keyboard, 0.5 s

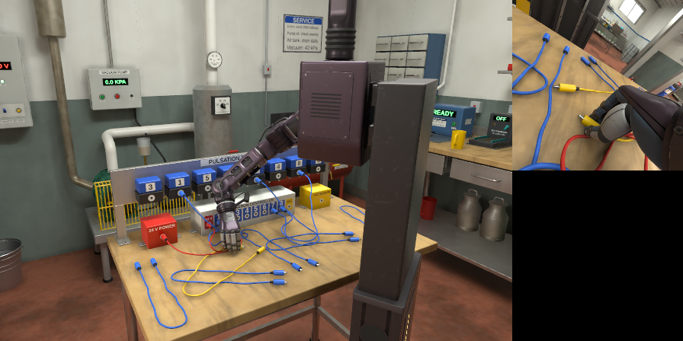R -61 580 1084, 12 99 -6, 18 -8 -98, 10, tips 14 23 105, 18 44 106, 3 46 106, -10 42 103, -24 43 92. Base. Camera 1414, 0 28 96, 100 0 0

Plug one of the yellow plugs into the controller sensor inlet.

> x10 thumb 1 8 -4 index 0 -6 -2 middle 0 -3 -1 ring 0 -1 0 little 0 -2 0
